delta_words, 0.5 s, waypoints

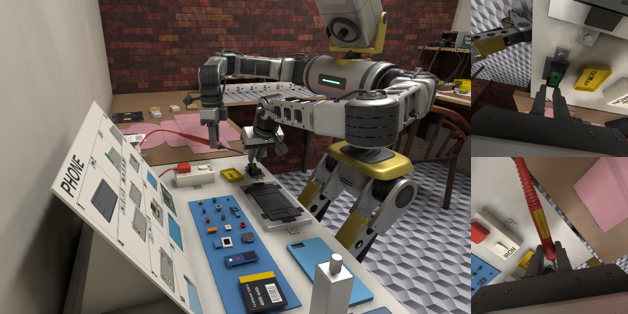R -65 331 908, 5 100 -1, 19 0 98, 22. L 60 360 858, -16 87 47, -95 -1 -31, 14. Base. Camera 409, 0 39 92, 100 0 0

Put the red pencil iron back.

R left 32 down 24 away 5 tipaway 1 ccw 26 tipright 15 close 22 L left 1 up 9 near 7 tipnear 21 tipright 7 open 10 B500500500
